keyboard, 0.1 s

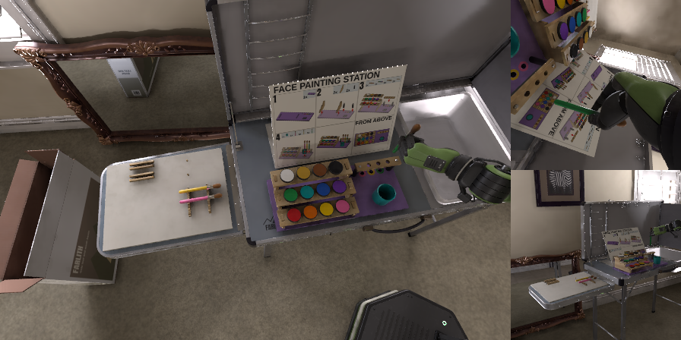R 404 675 391, 0 42 91, -100 -1 0, 1, tips 15 35 124, 16 56 125, 6 45 63, -10 43 56. Base. Camera 1691, -2 91 41, 100 2 0

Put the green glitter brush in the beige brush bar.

> d2 f11 q3
